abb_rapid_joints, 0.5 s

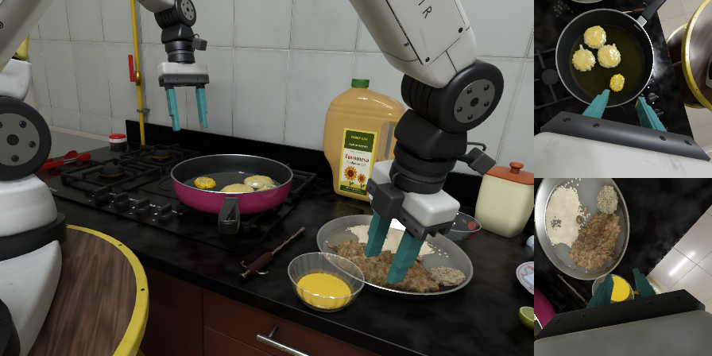R joints -2 32 -1 99 7 46 -7, 626 -102 952, 5 23 -97, 6 -97 -23, 43. L joints 45 6 4 111 7 64 -120, 408 396 1064, 7 -25 -97, -97 -25 -1, 58. Camera 306 -454 1229, 32 89 -33, 94 -33 5
T_ROB_R: MoveAbsJ [-1.9,32.3,-1.1,98.5,6.5,46.3,-6.6], vmax, fine, tool0;
T_ROB_R: g_MoveTo 42.9;
T_ROB_L: MoveAbsJ [44.6,5.5,3.7,110.6,7.2,64.3,-119.9], vmax, fine, tool0;
T_ROB_L: g_MoveTo 58.3;

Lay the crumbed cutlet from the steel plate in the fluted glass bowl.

T_ROB_R: MoveAbsJ [-17.8,36.5,-13.8,92.3,0.0,39.6,21.3], vmax, fine, tool0;
T_ROB_R: g_MoveTo 62.9;
T_ROB_L: MoveAbsJ [44.7,5.6,3.7,110.4,7.1,64.6,-120.0], vmax, fine, tool0;
T_ROB_L: g_MoveTo 58.8;
